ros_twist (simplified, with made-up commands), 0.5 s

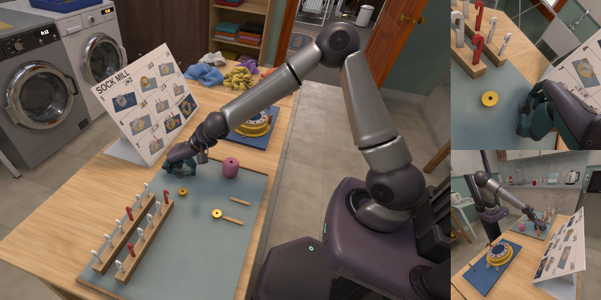R 618 74 7, 0 0 -100, 93 36 0, 16, tips 17 24 107, 18 65 108, 6 44 69, -10 40 61, -21 40 55. Base. Camera 286 516 624, 28 -69 -67, -90 -43 7

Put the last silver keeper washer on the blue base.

twist: {linear: {x: -0.003, y: -0.007, z: 0.100}, angular: {x: 0.00, y: 0.00, z: 0.00}}
gripper: {position: 0.001}
thumb: {thumb_x: 0.000, thumb_y: 0.000, thumb_z: 0.000}
index: {index_x: 0.000, index_y: 0.000, index_z: 0.000}
middle: {middle_x: 0.000, middle_y: 0.002, middle_z: -0.009}
ring: {ring_x: 0.000, ring_y: 0.002, ring_z: -0.005}
little: {little_x: -0.002, little_y: 0.002, little_z: -0.005}
cmd_vel: {linear: {x: 0.000, y: 0.000}, angular: {z: 0.000}}
